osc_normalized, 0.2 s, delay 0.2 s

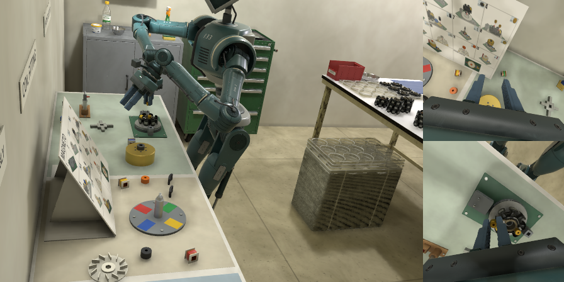R 340 -7 957, -1 0 -100, -73 69 0, 14. L 480 370 1093, 61 15 -78, 24 -97 1, 36. Base. Camera 643 1778 1649, -30 -85 -42, -95 27 14

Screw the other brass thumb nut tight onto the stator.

[0.002, 0.026, -0.074, 0.006, 0.009, 0.057, 1.00, 0.000, 0.000, 0.000, 0.000, 0.000, 0.000, 0.34, 0.000, 0.000, 0.000]
